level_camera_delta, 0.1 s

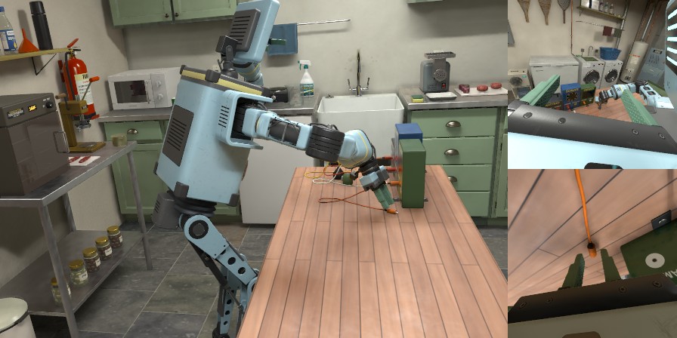R 408 646 1440, 39 87 -31, 63 0 78, 30. L 75 116 1896, 77 7 -64, -64 9 -76, 110. Base. Camera 682, -3 32 95, 100 8 0

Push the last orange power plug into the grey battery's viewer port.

R503516498500506500500 L500500500 B500500500
